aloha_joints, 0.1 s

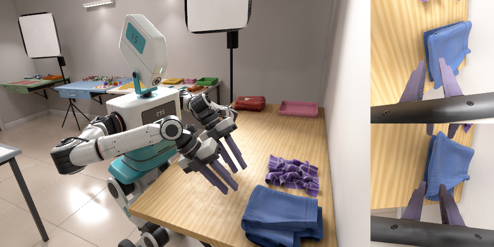R joints 102 46 -88 95 -89 64 -59, 605 -145 916, 49 36 -79, 78 23 58, 28. L joints 81 0 -59 88 -141 108 168, 572 -34 915, 61 -1 -79, 77 22 59, 28. Torso joints 188. Base. Camera 916 -630 1369, -65 66 -38, 74 67 -8
[1.414, 0.005, -1.031, 1.530, -2.463, 1.889, 2.929, 0.22, 1.788, 0.804, -1.528, 1.656, -1.559, 1.119, -1.029, 0.22, 0.188, 0.000, 0.000, 0.000]

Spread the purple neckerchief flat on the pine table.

[1.412, 0.009, -1.030, 1.536, -2.462, 1.890, 2.930, 0.22, 1.787, 0.801, -1.529, 1.655, -1.563, 1.118, -1.027, 0.22, 0.188, 0.000, 0.000, 0.065]
